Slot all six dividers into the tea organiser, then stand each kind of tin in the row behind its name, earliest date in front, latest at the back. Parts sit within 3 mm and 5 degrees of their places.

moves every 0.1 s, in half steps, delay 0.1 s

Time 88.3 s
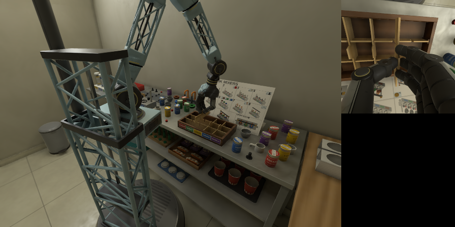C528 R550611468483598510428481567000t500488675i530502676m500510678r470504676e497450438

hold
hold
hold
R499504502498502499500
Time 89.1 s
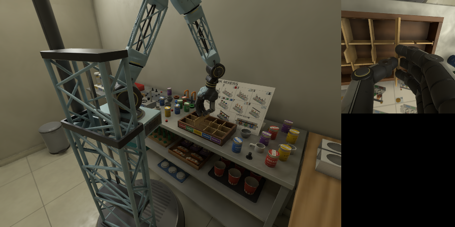C528 R549614469484598508428483568000t500488675i530502676m500510678r470504676e499450440

R502506501
R504506505
R506506505
R504506505
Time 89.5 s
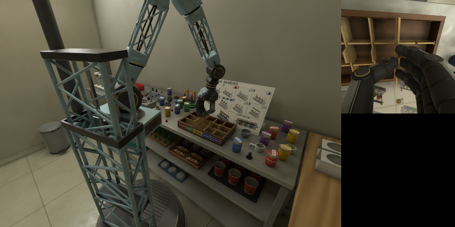C528 R550615469484598508428483568000t500488675i530502676m500510678r470504676e500451440

R501508503
R499510502
R500510500
hold
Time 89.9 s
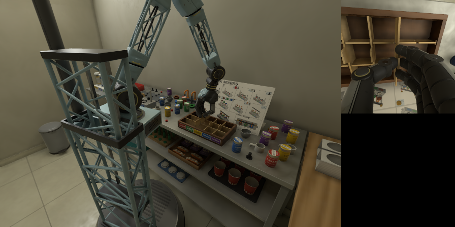C528 R550617470484598508428483568000t500488675i530502676m500510678r470504676e502452441

hold
hold
R500506500503500499500
R498514499504500497500
R499520497505500496500m500486494r500499500
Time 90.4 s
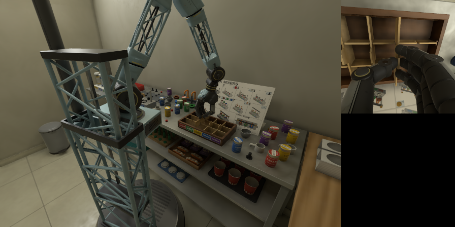C528 R550619469485598509428483567000t500488675i530502676m500510678r470504676e503453440

R496524498505500494500
R496524498
R498522499
R500516500
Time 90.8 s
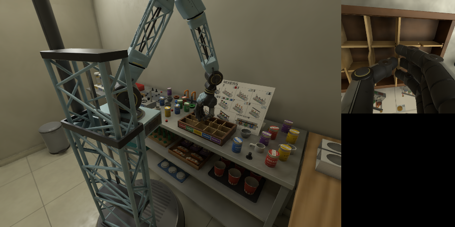C528 R550624469488599512428483567000t500488675i530502676m500510678r470504676e506454440

R500512500
hold
hold
Rt500505499m500489496
R500502500t500502500m500496499
